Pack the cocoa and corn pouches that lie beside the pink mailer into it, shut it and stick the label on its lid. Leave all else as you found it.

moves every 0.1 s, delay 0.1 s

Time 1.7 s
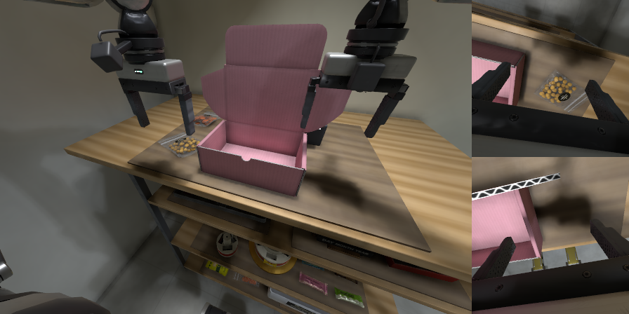C537 R552539323500600500595500469110e594496265 L463542329500600500405500531110e406486284

hold
L500500501
L499501505502501499500
L498502512506504498500
L496503520510506497500e493504497
L493503528513508496500e491505495
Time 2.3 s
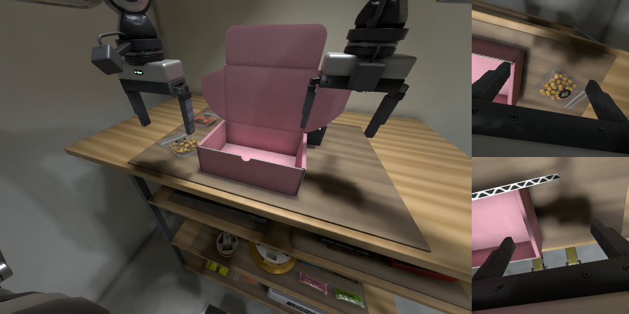C537 R552539323500600500595500469110e594496265 L463542331501600504406500534110e405487284

L491502536517511496500e489507494
L489501542521514496500e486511494
L487499546524517498500e484513494
L485496548527520500500e483516494
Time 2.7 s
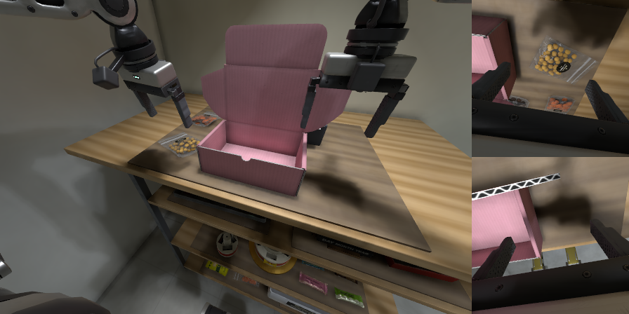C537 R552539323500600500595500469110e594496265 L459543346509596527412495548110e401490282

L485493549531522503500e482518493
L485490548534524506500e482520492
L487487544536527510500e482522492
L490485537537528514500e482525493
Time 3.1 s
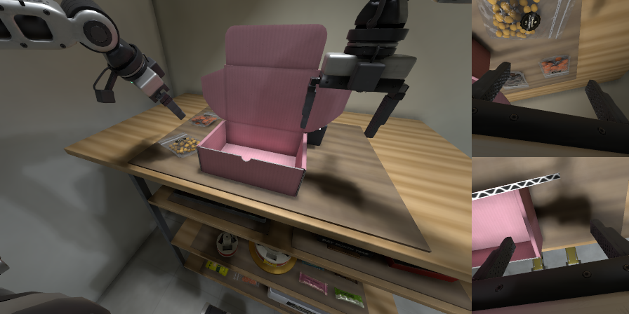C537 R552539323500600500595500469110e594496265 L452541367521577561432466566110e393497279

L495484530539528518500e483527494
L500484522541529521500e485529495
L504485513542528524500e486530495
L506487506542525525500e488531496
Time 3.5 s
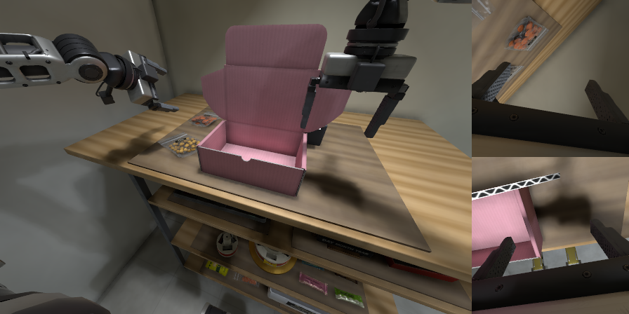C537 R552539323500600500595500469110e594496265 L450534380537542583476418552110e386509277

L508490501541522527500e490533498
L508495497539519527500
L508499494537517527500
L510503491535515526500
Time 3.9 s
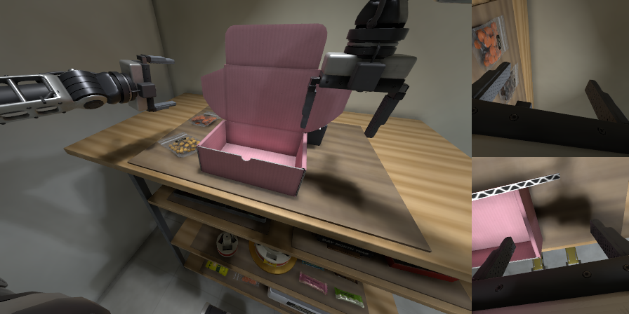C537 R552539323500600500595500469110e594496265 L453530381556510582523403496110e382522276

L512507488533513524500
L513511486530512521500
L513513486527511519500
L512514487523510517500
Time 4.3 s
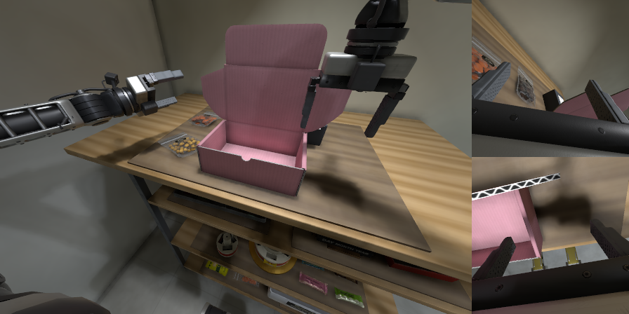C537 R552539323500600500595500469110e594496265 L458533376572495569548431446110e381533276

L511513488519508514500
L508511490514506510500
L506509493510505507500
L504505496506503504500
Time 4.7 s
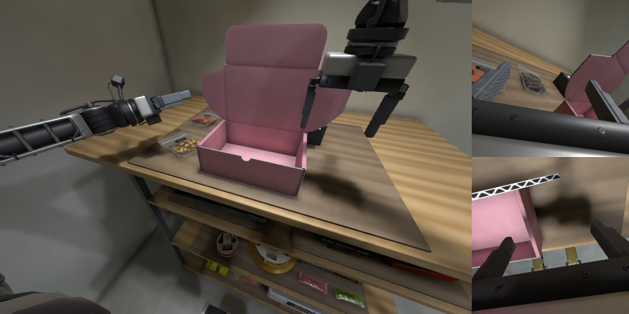C537 R552539323500600500595500469110e594496265 L463539371581493558552462423110e382539277

L502502498503501502500
hold
hold
L491497504502500498500
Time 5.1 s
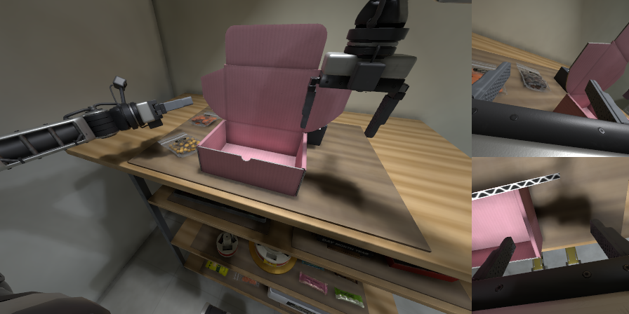C537 R552539323500600500595500469110e594496265 L464540370583493555551469420110e382541277

L482494509506499497500
L473492514509499495500
L468490517511498494500
L468490516512498494500e506520505
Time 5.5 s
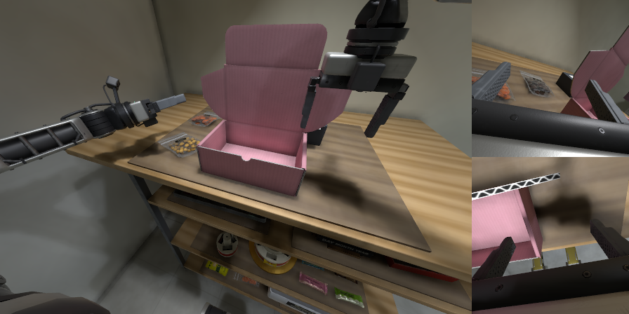C537 R552539323500600500595500469110e594496265 L457538373582485555550473418110e382544277

L474492513510498495500
L485495508506499496500
L495499503
hold
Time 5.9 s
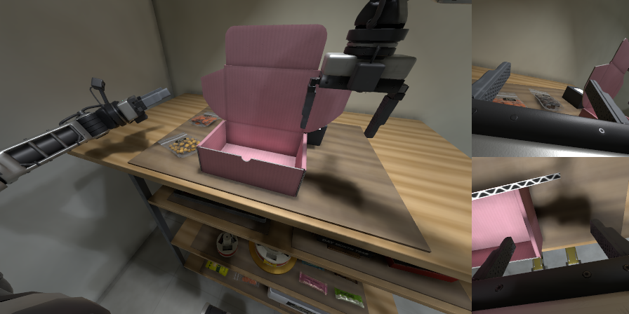C537 R552540323500600500595500469110e594496265 L446535379579472554551481416110e385551279

hold
B501500495
B505500481
R501500500 L501500501 B509500463
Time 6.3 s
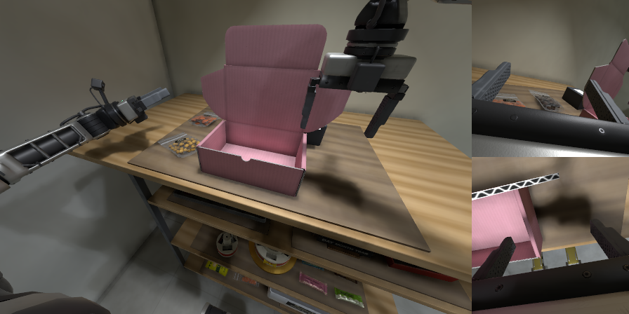C537 R552539323500600500595500469110e595496264 L446535379579471554551481416110e386552281

L502500501 B512499452
B512499452
B510500463
B505500481
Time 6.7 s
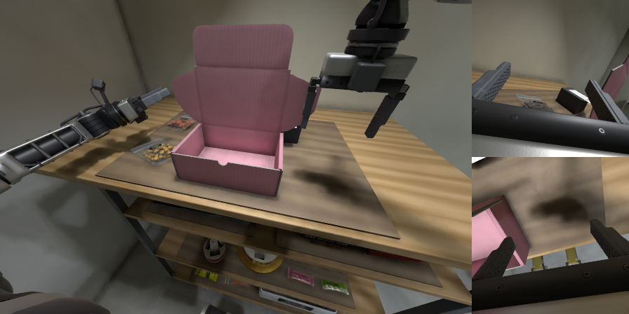C537 R552540323500600500595500469110e594496264 L446535379579471554551481416110e385552281

hold
L498500499
R499500500
hold
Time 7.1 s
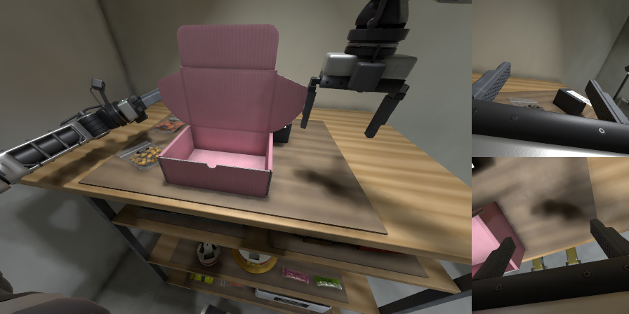C537 R552539323500600500595500469110e594496265 L446535379579471554551481416110e385552279

hold
hold
L505505504500500505500
L510511507499501510500
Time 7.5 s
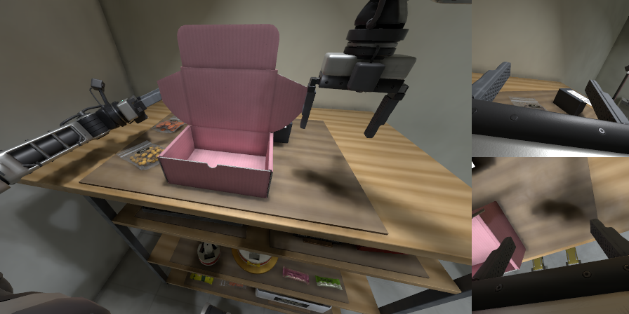C537 R552540323500600500595500469110e594496265 L446535379579472554551481416110e385552279

L515515511498502514500
L519519513498503518500
L522520513498504520500
L522519513497505521500
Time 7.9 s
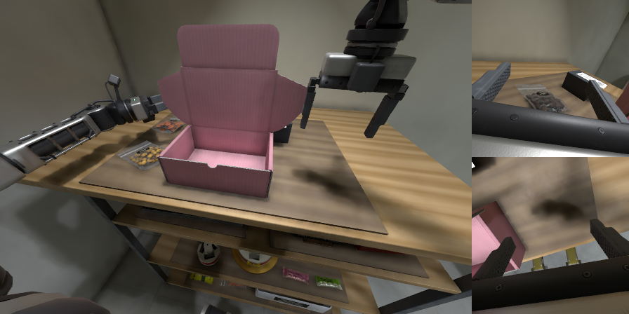C537 R552540323500600500595500469110e594496265 L454543385586496551550493414110e389550287

L523516513496507521500
L524513512496509522500
L524509510495510522500
L523505508495511521500
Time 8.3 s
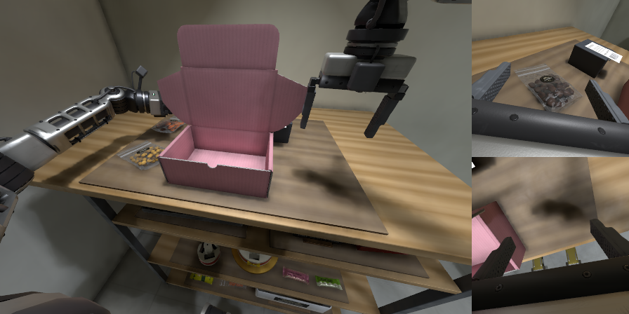C537 R552540323500600500595500469110e594496265 L463549389589523540541501409110e395548296

L520503506495512521500
L518503505495513521500
L517505503495513520500
L515508501495513519500
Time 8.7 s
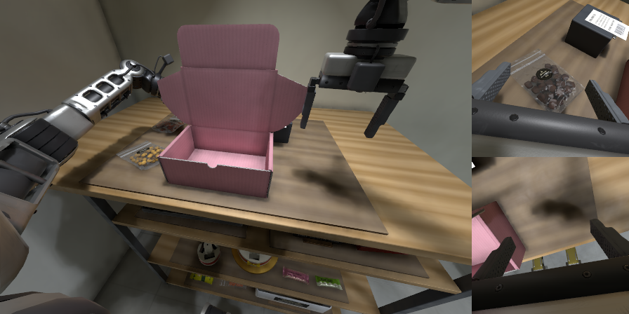C537 R552540323500600500595500469110e594496265 L472551392583552521523503403110e410541311

L512513500496512515500
L508516500497509511500
L504512500
L501504500500501502500
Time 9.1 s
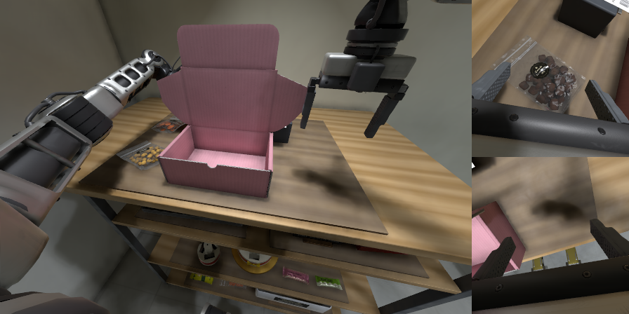C537 R552540323500600500595500469110e594496265 L477556392572569505507500400110e426534319

hold
hold
L504509499500499500500
L507519498500498500500
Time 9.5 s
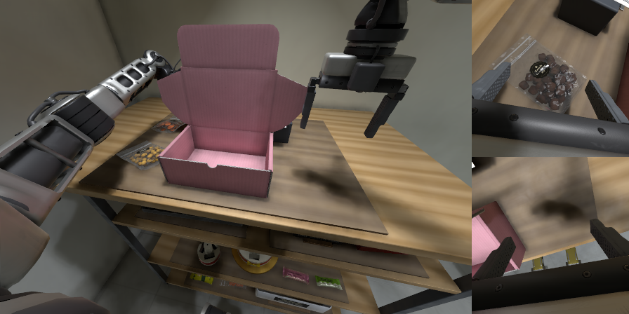C537 R552540323500600500595500469110e594496265 L477557392572569505507500400110e427534319

L507524498
L506523499
L506519500
L504514501
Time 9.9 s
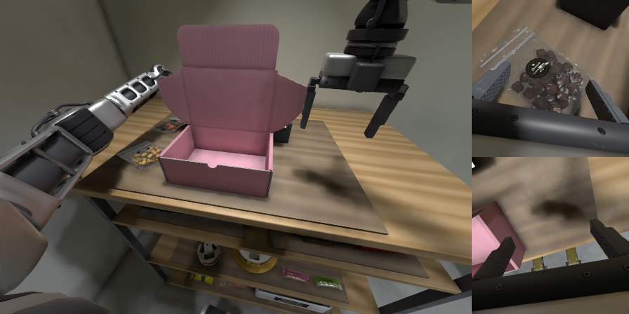C537 R552540323500600500595500469110e594496265 L480567391572569506509500400110e425539318

L503508501
L502506500500499500460
L501505500500499500490
L501504500500500500490
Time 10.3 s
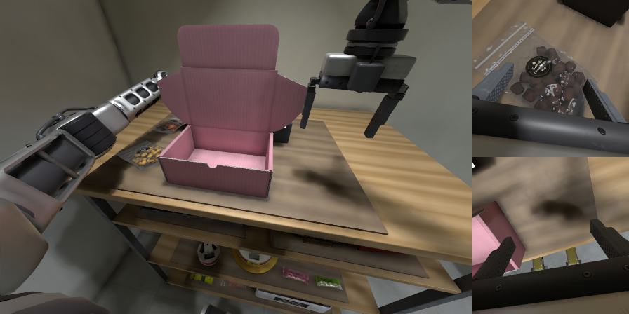C537 R552540323500600500595500469110e594496265 L481570391572569507509500400087e425541318

L501503501500500500490
L500502501500500500490
L500502501500500500490
L500501500500500501490
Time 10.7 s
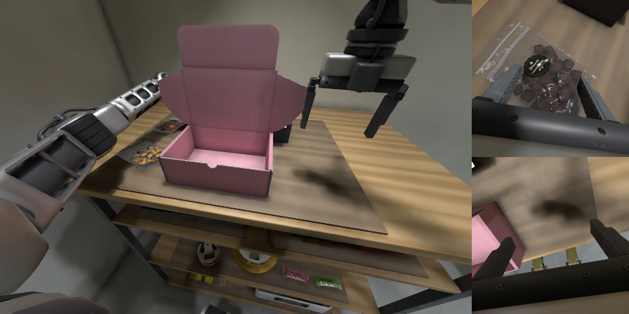C537 R552540323500600500595500469110e594496265 L481571391572569506509500400076e425542318

L500501500501500501490
L499501501501500500490
L499501501500500500490
L500501501500500500490
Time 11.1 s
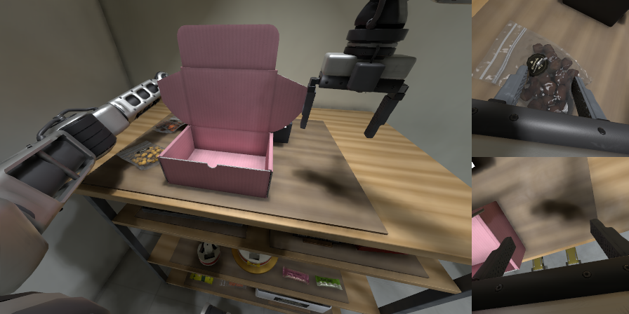C537 R552540323500600500595500469110e594496265 L481571391572569507509500400058e425542318

L500501500500500501490
L500501500500500501490
L499501500500500500490
L499498501500499500490
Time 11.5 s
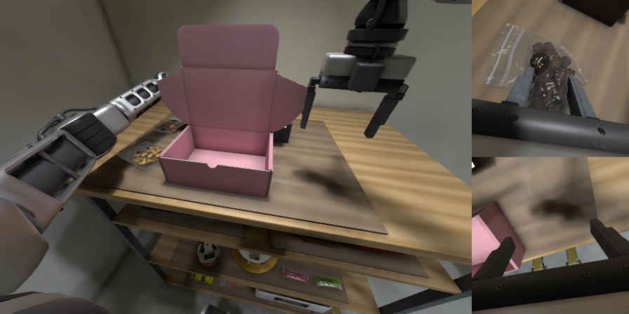C537 R552540323500600500595500469110e594496265 L481571391572569506509500400041e425541318

L498492501499498502500
L494482499498497504497
L485469497497494506500
L474463495496491507500
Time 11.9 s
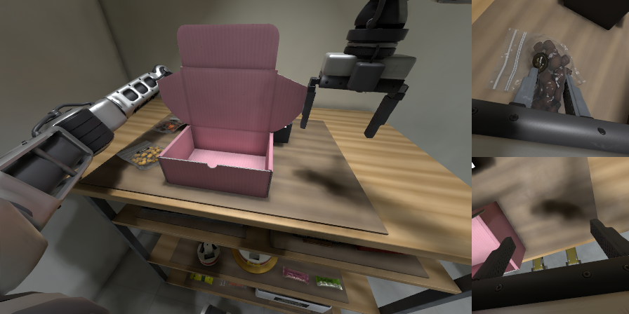C537 R552540323500600500595500469110e594496265 L479565391569572507513498401036e425539318

L478475496497493505500
L490492498
hold
hold
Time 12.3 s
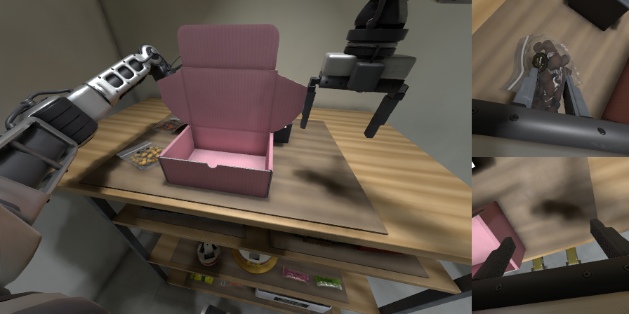C537 R552540323500600500595500469110e594496265 L472557390564576510521496402036e420534317

hold
L500500500
hold
hold
hold
